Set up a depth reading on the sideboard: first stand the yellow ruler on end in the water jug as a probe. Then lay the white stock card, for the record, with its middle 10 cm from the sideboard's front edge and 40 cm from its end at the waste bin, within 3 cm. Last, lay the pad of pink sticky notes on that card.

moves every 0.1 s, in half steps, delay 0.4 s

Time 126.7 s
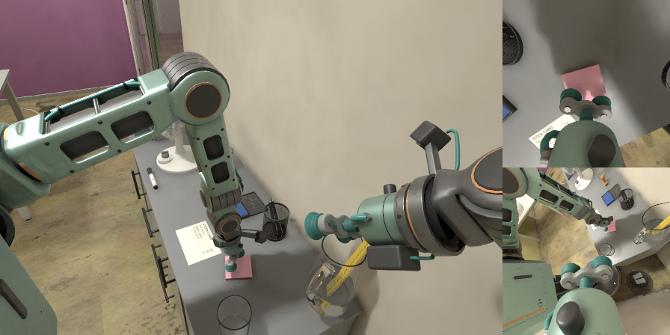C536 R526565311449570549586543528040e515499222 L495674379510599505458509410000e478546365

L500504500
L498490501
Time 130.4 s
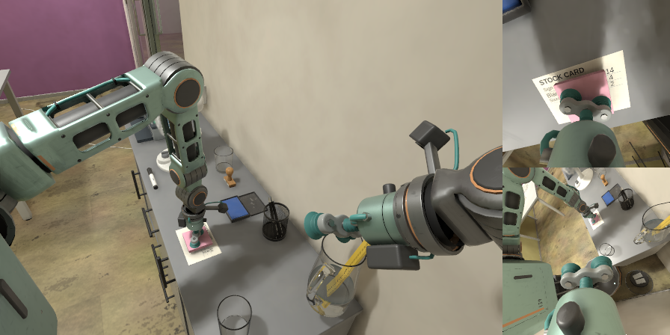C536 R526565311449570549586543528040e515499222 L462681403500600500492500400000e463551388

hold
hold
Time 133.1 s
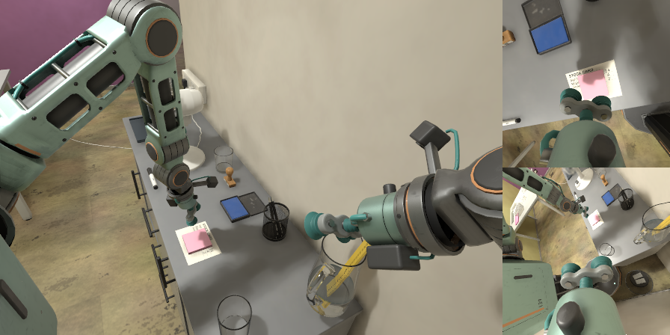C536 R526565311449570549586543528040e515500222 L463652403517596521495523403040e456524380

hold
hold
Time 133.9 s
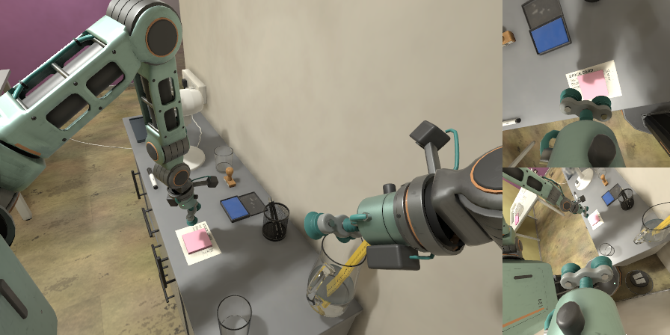C536 R526565311449570549586543528040e515500222 L463652403517596521495522403040e456524380

done
